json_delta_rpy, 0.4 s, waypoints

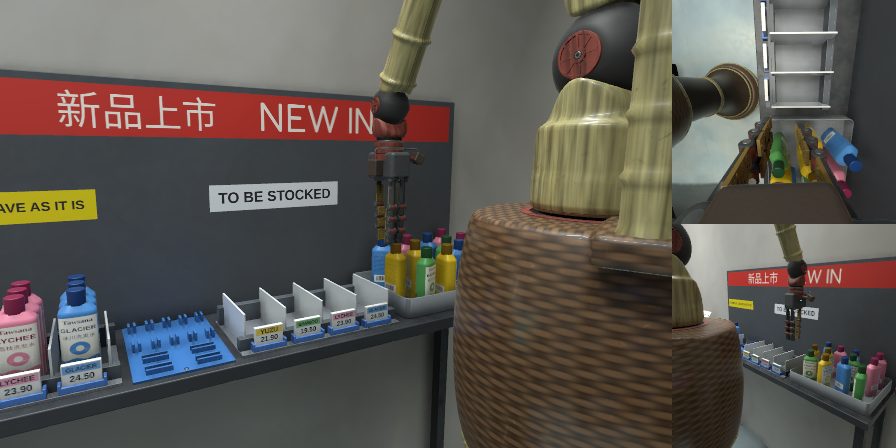R 460 -207 190, 0 1 -100, 92 -38 0, 38. Base. Camera -35 662 368, 58 -80 -16, -81 -59 0

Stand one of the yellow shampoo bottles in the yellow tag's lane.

{"arm": {"position": {"x": 24.6, "y": -95.0, "z": -10.3}, "rotation": {"roll": -0.3, "pitch": 0.4, "yaw": 2.6}}, "base": {"forward": -0.1, "left": -0.2, "turn_left": 0.0}}
